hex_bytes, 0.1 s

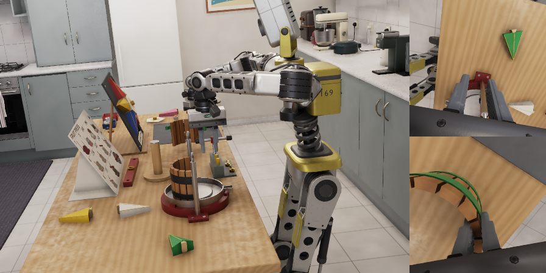R -93 653 2356, 0 100 1, 68 -1 74, 12. L -25 484 1457, 0 100 0, -100 0 -8, 27. Base. Camera 776, -2 29 96, 100 8 0

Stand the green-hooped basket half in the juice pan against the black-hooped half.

8018046BD800800800FFF800800800800800800C0B800800800
